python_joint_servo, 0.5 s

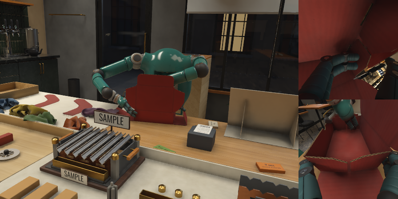R joints 60 67 -48 96 137 -50 6, 485 -116 43, -1 90 -43, 100 2 1, 126, tips 0 -86 138, 12 88 137, -12 87 139. L joints 111 32 -95 100 64 -103 18, 516 96 32, 40 51 -76, -33 85 40, 64, tips 0 95 133, 12 14 125, -12 14 125. Torso joints 403. Base. Camera 1936 220 530, -95 -18 -26, -19 98 4
right.servo_j([1.041, 1.177, -0.846, 1.680, 2.388, -0.877, 0.110])
right.gripper.move(0.126)
right.move_thumb(0.000, -0.086, 0.138)
right.move_index(0.012, 0.088, 0.137)
right.move_middle(-0.012, 0.087, 0.139)
left.servo_j([1.943, 0.561, -1.664, 1.741, 1.109, -1.790, 0.311])
left.gripper.move(0.064)
left.move_thumb(0.000, 0.095, 0.133)
left.move_index(0.012, 0.014, 0.125)
left.move_middle(-0.012, 0.014, 0.125)
torso.move(0.403)
base.move(0.000, 0.000, 0.000)

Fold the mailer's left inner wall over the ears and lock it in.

right.servo_j([1.048, 1.179, -0.848, 1.684, 2.391, -0.882, 0.124])
right.move_thumb(0.000, -0.067, 0.147)
right.move_index(0.012, 0.074, 0.144)
right.move_middle(-0.012, 0.059, 0.150)
left.servo_j([1.954, 0.443, -1.798, 1.647, 1.072, -1.865, 0.451])
left.gripper.move(0.066)
left.move_thumb(0.000, 0.097, 0.132)
